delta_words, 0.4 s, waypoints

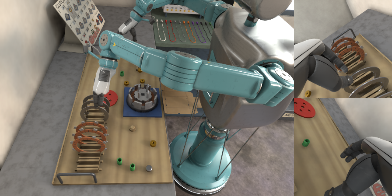R -65 580 945, 0 100 0, -89 0 -46, 79, tips 15 0 124, 24 94 125, 6 94 125. L -139 558 505, -20 98 -1, -4 0 100, 4, tips 15 -34 124, 15 -61 125, 6 -44 74. Base. Camera 1552, 6 72 69, 100 -8 0

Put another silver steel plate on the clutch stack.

R right 0 open 1t500500500i500500500m500500500 L left 5 down 22 near 1 tipright 1t500500500i500500500m500500500 B500500500
